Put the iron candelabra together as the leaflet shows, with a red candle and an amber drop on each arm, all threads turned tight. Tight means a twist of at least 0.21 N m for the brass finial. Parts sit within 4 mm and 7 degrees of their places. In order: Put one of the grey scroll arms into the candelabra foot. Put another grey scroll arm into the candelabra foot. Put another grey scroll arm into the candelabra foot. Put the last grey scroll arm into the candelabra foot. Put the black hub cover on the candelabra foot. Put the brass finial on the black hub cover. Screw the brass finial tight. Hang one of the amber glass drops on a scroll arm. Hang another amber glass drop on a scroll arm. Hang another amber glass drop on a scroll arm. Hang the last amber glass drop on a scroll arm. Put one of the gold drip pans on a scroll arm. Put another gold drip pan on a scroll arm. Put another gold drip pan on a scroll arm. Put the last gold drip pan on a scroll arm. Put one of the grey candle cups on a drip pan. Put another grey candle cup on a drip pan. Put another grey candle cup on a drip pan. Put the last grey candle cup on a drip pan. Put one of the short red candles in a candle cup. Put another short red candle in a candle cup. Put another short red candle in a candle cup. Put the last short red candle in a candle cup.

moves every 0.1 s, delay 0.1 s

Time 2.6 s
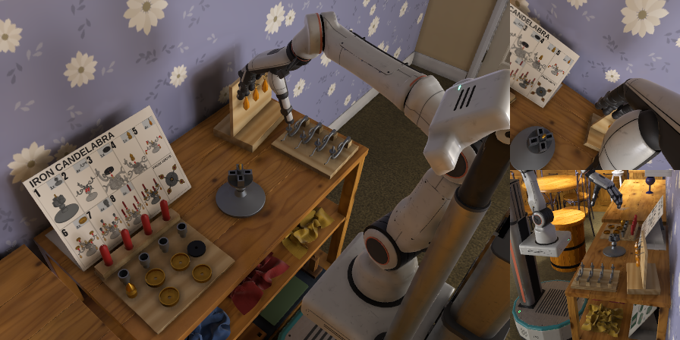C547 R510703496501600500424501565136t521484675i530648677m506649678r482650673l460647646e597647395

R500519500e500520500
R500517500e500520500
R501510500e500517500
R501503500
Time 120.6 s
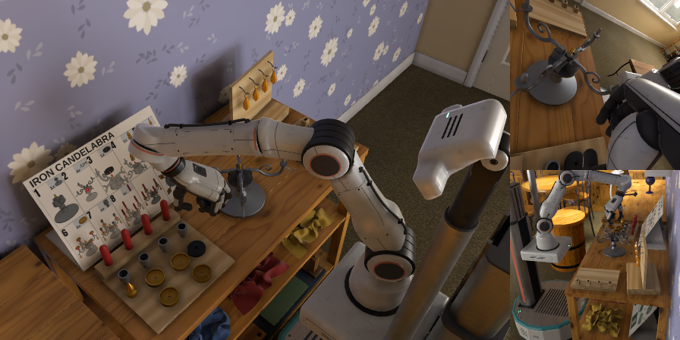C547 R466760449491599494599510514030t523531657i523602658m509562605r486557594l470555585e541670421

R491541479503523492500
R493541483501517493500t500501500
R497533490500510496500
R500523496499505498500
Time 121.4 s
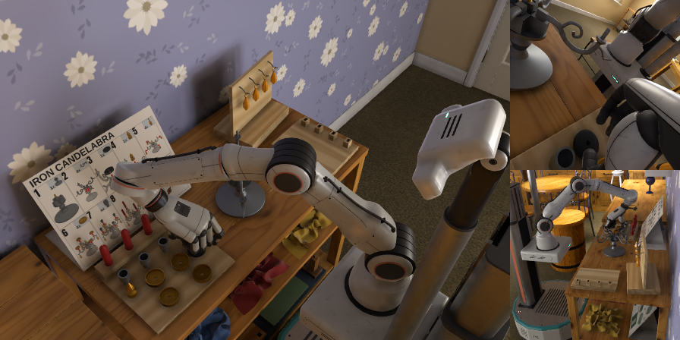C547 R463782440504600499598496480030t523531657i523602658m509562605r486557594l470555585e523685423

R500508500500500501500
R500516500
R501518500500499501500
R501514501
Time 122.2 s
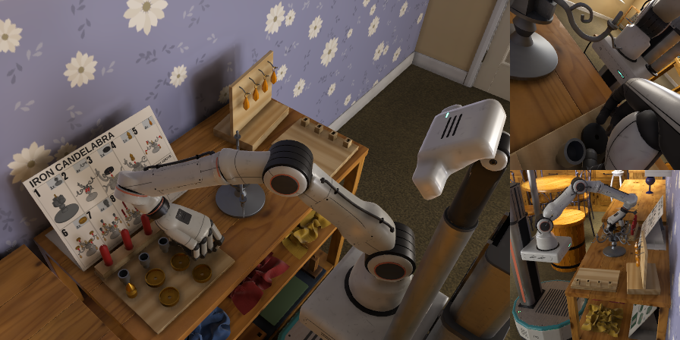C547 R462789440502600499598498481030t523531657i523602658m509562605r486557594l470555585e522687423

Rt501505498i501495498
hold
Rt500501499i500499499
Rt500504498i501496498m500500497r500500497l500501498
Rt500508497i501492497m500499495r500500496l501500496
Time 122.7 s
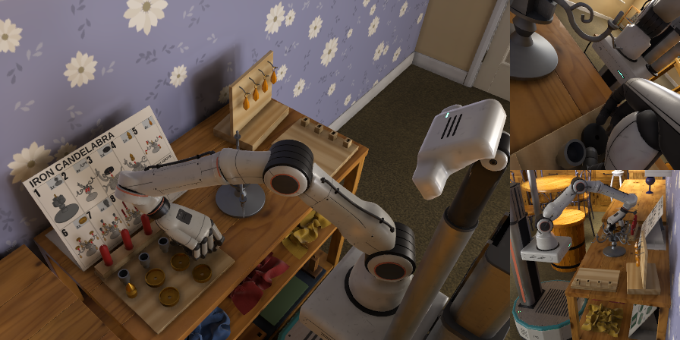C547 R463790440502600499598498481027t524533655i523600657m509562605r486557594l470555585e522687423

Rt500509497i501491497r500500496l501501496
Rt501511497i502490497m500500495r500500496l501501496
Rm500500495r500500496l501501496
Rm500500496r500501496
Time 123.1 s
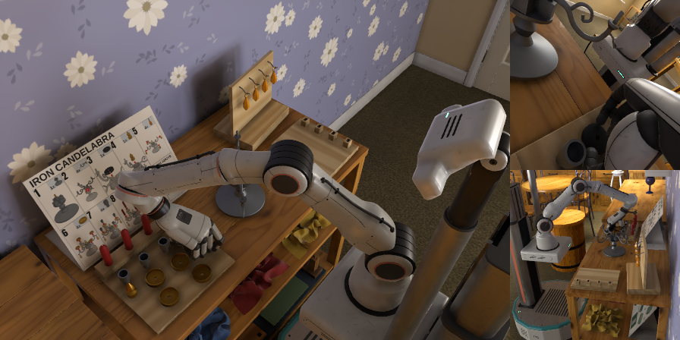C547 R463790440502600499598498481026t523533655i523600657m509561600r486557589l470556580e522687423

Rm500500496r500501496l500501497
R501498500m500500496r500501496l500501497
R501494500m500500496r499501496l500501497
R501490500i501489496m500501497r499501497l500501497
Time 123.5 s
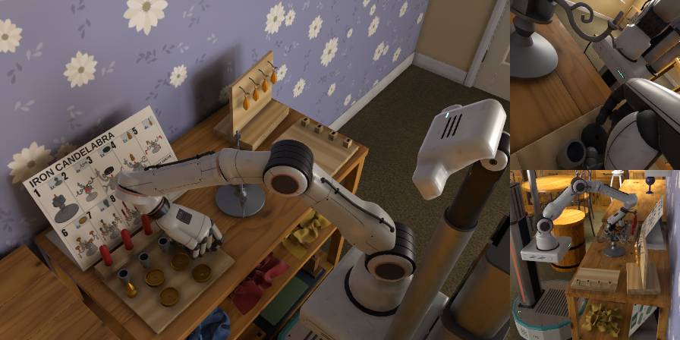C547 R463790440502600499598498481026t523533655i524600657m509561594r486558584l470558575e522687423

R501485501
R502480502500499500500m500502498r500502498l500501499
R505469507500496500500
R510460514500492500500
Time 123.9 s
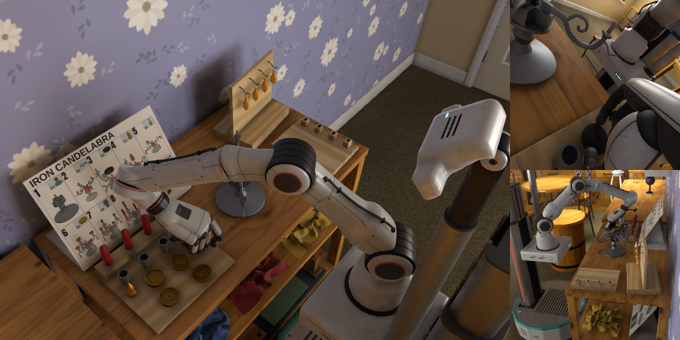C547 R463784440502600499598498482027t523533655i523600657m509563590r486559580l469559573e523685423

R515455523500487500500r499502499
R519454531501483500500
R523457538501480499500
R526462542501478499500
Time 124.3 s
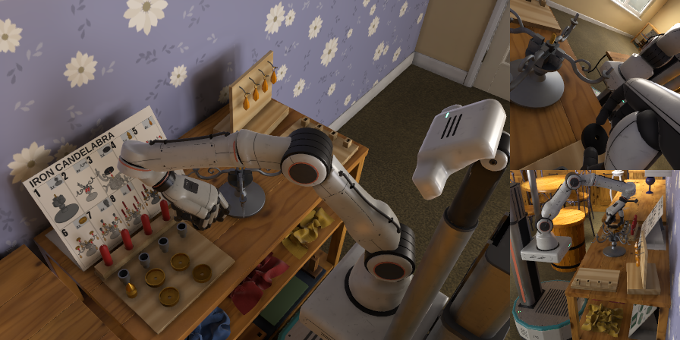C547 R468765450501600499600499500028t523533655i523600657m509564589r485561579l469559572e532676422

R527468544501476499500
R528470547501474499500
R529476548501473499500
R530481549502473499500
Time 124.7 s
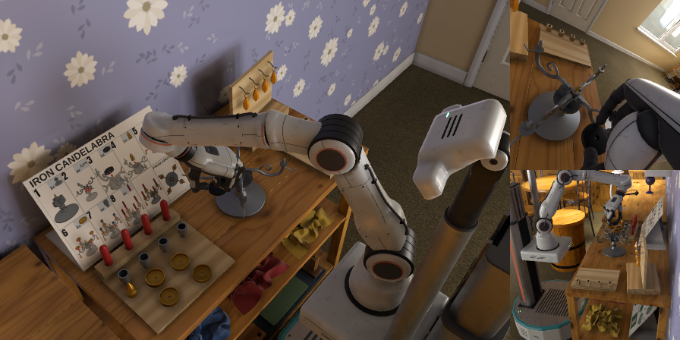C547 R479751468501600498593500536028t523533655i523600657m509564589r485561579l469559572e547667422

R528490544502476499500
R523499536502481499500
R515508523502488500500
R508512512502493500500
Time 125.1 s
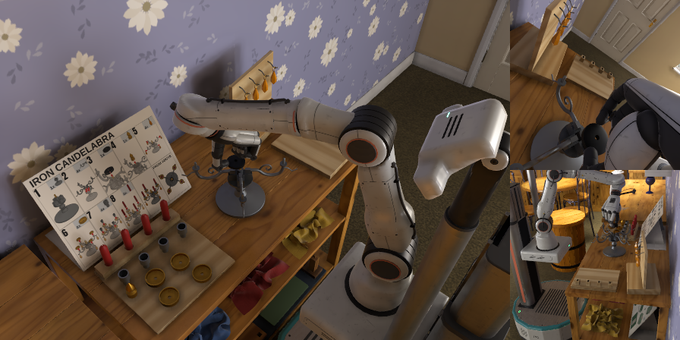C547 R491746487502600499575499566028t523533655i523600657m509564589r485561579l469559572e561661421

R503508504
hold
hold
hold
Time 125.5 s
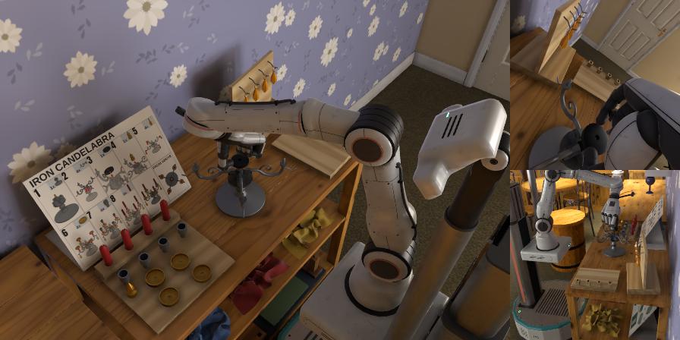C547 R492750490502600500570499571028t523533655i523600657m509564589r485561579l469559572e563661421

R501501500501500500500
R502503500502500500500
R502504500
R501503500501500500500
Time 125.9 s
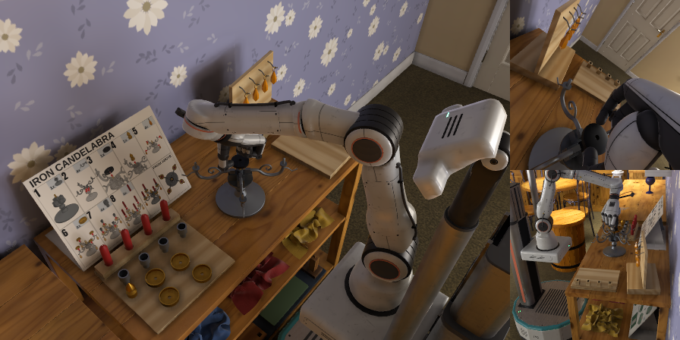C547 R493751490502600502570497571028t523533655i523600657m509564589r485561579l469559572e563661421

R501502500
R501502499
R501503500
R501504500
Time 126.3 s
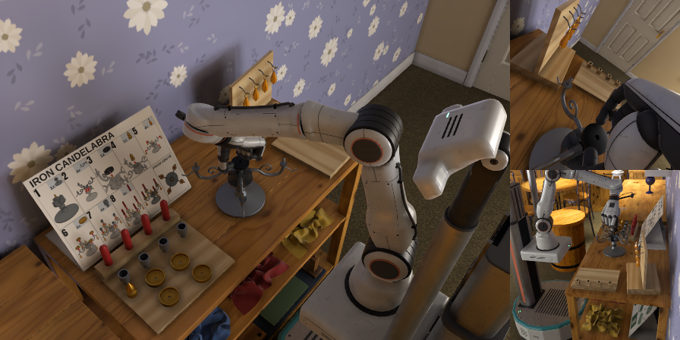C547 R493752490502600503570496571028t523533655i523600657m509564589r485561579l469559572e562661421

R501504500
R501504500
R501504500
R502504500
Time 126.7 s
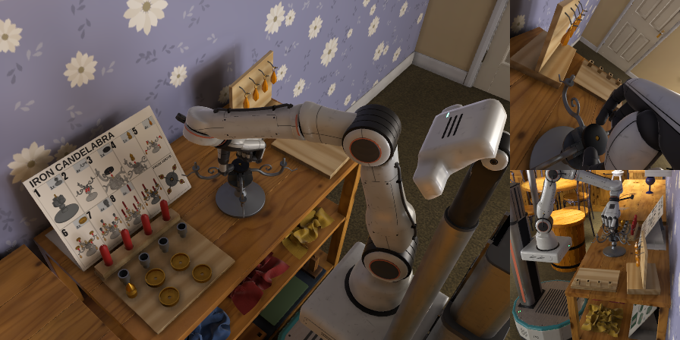C547 R493755490502600503571496571027t523533655i524600657m509564589r485561579l469559572e562661421

R501504500
R501503500
R501502500
hold
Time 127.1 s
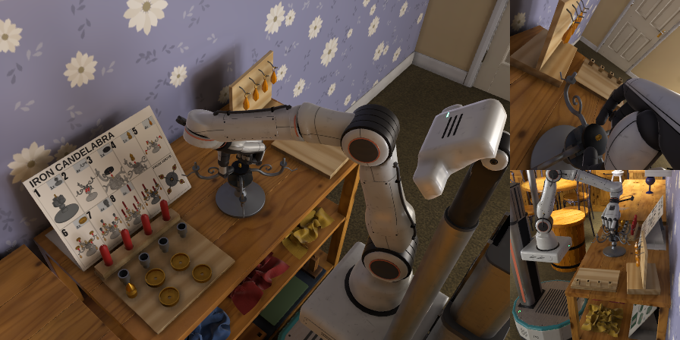C547 R492757491502600503570496571027t524533655i524599657m509564589r485561579l469559572e561661421

hold
R502500500t501508498i501492498
Rt500503499i500497499
Rt500499500i500501500
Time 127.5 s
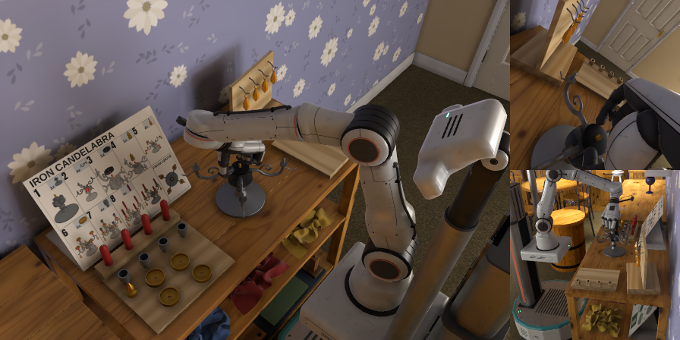C547 R492757491502600503570497571027t524533655i524599657m509564589r485561579l469559572e561661421

Ri500502500
Rt500498500i500503501
Rt499497502i499503503
Rt497495507i498504507m500499505r500499502l500499502
